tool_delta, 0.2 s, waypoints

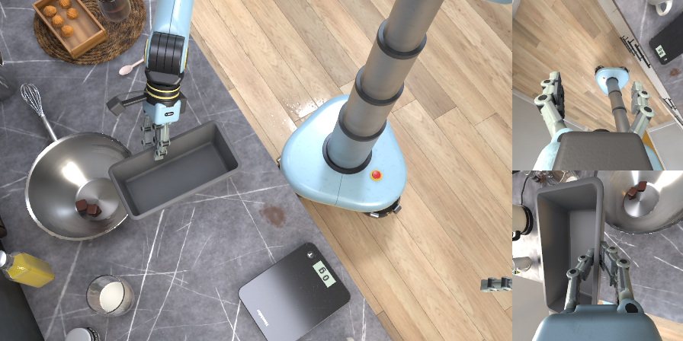R -204 974 383, -20 83 -52, -55 34 76, 4. L 460 875 84, 0 100 0, -97 0 24, 104. Camera 2103, 1 94 33, 100 -1 0

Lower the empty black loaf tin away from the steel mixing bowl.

R495499499496503490496 L500500500500500500500
